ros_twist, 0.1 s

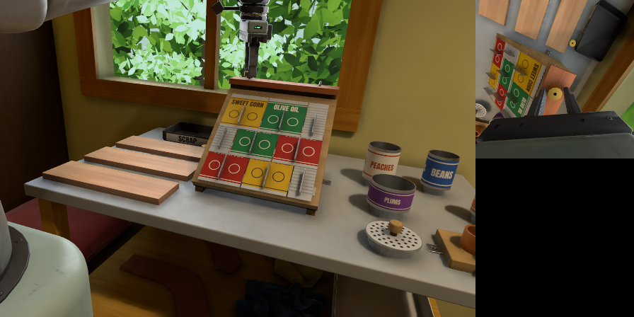R 782 -27 252, 7 0 -100, 88 47 6, 35. Base. Camera -46 -257 326, 90 27 -34, 31 -95 6

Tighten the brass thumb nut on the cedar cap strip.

twist: {linear: {x: 0.000, y: 0.004, z: -0.005}, angular: {x: -0.03, y: 0.00, z: 0.92}}
gripper: {position: 0.035}
cmd_vel: {linear: {x: 0.000, y: 0.000}, angular: {z: 0.00}}
